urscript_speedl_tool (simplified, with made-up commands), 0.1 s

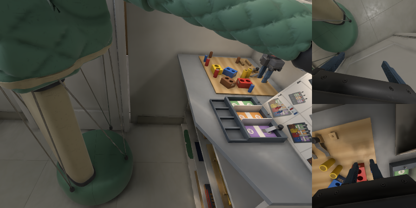R 591 443 763, -1 100 0, 4 0 -100, 34. L -624 650 910, 0 100 0, -77 0 63, 110. Base. Camera 1306, 5 65 75, 100 -7 0

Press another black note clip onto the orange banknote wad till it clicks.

right: speedl(in_tool([0.133, -0.190, 0.012, 0.00, 0.00, 0.00]), a=5)
right: rq_move(176)
left: speedl(in_tool([0.000, 0.000, 0.000, 0.00, 0.00, 0.00]), a=5)
left: rq_move(0)
set_base([0.000, 0.000, 0.00])
